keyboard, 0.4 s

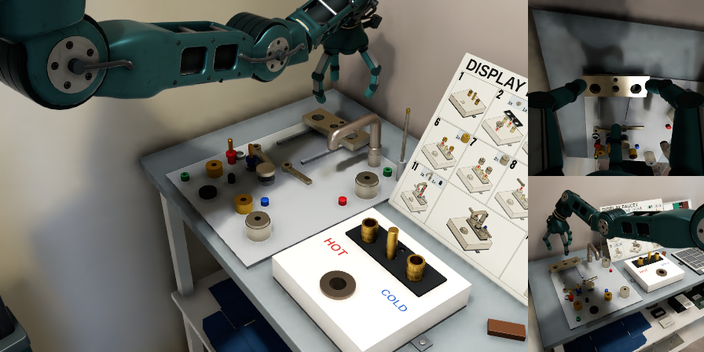R 140 581 1093, 0 100 0, 15 0 -99, 97, tips 0 -57 152, 49 28 152, -49 28 152. Base. Camera 693, -2 59 80, 100 4 0

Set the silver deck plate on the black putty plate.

> f35
